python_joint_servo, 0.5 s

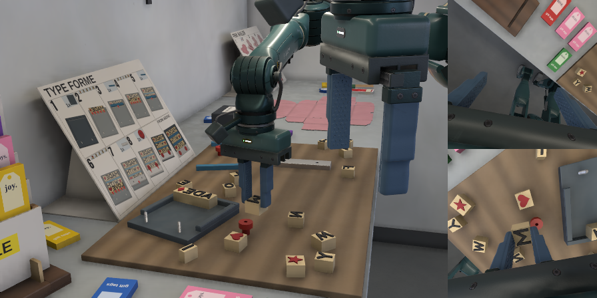R joints 99 31 -106 103 -85 77 13, 441 -104 92, 0 1 -100, 84 -54 -1, 27. L joints -21 125 41 118 126 -87 56, 353 270 288, 0 0 -100, 18 -98 0, 110. Torso joints 374. Base. Camera 454 699 430, 5 -95 -30, -100 -4 -3
right.servo_j([1.721, 0.544, -1.851, 1.793, -1.482, 1.343, 0.221])
right.gripper.move(0.027)
left.servo_j([-0.371, 2.183, 0.719, 2.061, 2.193, -1.518, 0.983])
left.gripper.move(0.110)
torso.move(0.374)
base.move(0.000, 0.000, 0.000)

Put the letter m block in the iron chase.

right.servo_j([1.694, 0.666, -1.835, 1.654, -1.493, 1.375, -1.106])
right.gripper.move(0.018)
